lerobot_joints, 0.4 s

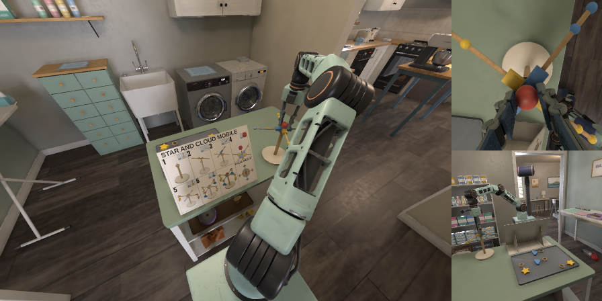R joints 66 47 34 58 -24 82 -150, 437 -470 1064, 1 0 -100, -92 -40 -1, 32. Torso joints 361. Base. Head -27 44. Camera -7 98 1501, 64 -33 -70, -45 -89 0
{"j1.pos": 65.8, "j2.pos": 46.6, "j3.pos": 34.4, "j4.pos": 57.8, "j5.pos": -24.1, "j6.pos": 81.6, "j7.pos": -150.3, "grip.pos": 23, "t1.pos": 360.6, "forward.pos": 0.0, "left.pos": 0.0, "turn_left.pos": 0.0, "pan.pos": -26.9, "tilt.pos": 44.0}

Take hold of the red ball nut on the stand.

{"j1.pos": 64.2, "j2.pos": 45.7, "j3.pos": 30.6, "j4.pos": 58.0, "j5.pos": -21.4, "j6.pos": 80.8, "j7.pos": -133.2, "grip.pos": 11, "t1.pos": 360.6, "forward.pos": 0.1, "left.pos": -0.1, "turn_left.pos": 0.0, "pan.pos": -26.9, "tilt.pos": 44.0}
